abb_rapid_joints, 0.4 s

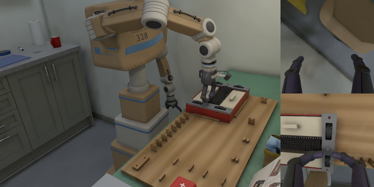R joints 105 5 -128 73 -53 26 -104, 463 -132 916, -1 9 -100, -8 -99 -9, 17, tips 0 -17 130, 0 16 131. L joints -17 12 -16 39 -4 -14 60, 47 333 463, 9 0 -100, -76 -65 -6, 126, tips 0 75 146, 0 -74 147. Torso joints 529. Base. Camera 754 -1030 1409, -53 73 -43, 83 55 -9
T_ROB_R: MoveAbsJ [105.4,5.4,-127.6,73.0,-53.4,25.9,-103.5], vmax, fine, tool0;
T_ROB_R: g_MoveTo 16.6;
T_ROB_R: Set_thumb [0.0,-16.8,130.5];
T_ROB_R: Set_index [0.0,16.4,130.7];
T_ROB_L: MoveAbsJ [-16.8,11.6,-15.7,38.9,-4.4,-13.8,60.3], vmax, fine, tool0;
T_ROB_L: g_MoveTo 126.1;
T_ROB_L: Set_thumb [0.0,74.5,146.0];
T_ROB_L: Set_index [0.0,-74.0,146.6];
Set_torso [528.6];
Set_base [0.0,0.0,0.0];

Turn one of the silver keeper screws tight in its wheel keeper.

T_ROB_R: MoveAbsJ [105.2,-0.4,-131.7,69.9,-54.0,27.2,-138.2], vmax, fine, tool0;
T_ROB_R: Set_thumb [0.0,-17.5,130.1];
T_ROB_R: Set_index [0.0,15.6,130.8];
T_ROB_L: MoveAbsJ [-16.6,11.5,-15.8,38.5,-4.4,-13.6,60.3], vmax, fine, tool0;
T_ROB_L: Set_thumb [0.0,74.6,146.0];
T_ROB_L: Set_index [0.0,-74.1,146.5];
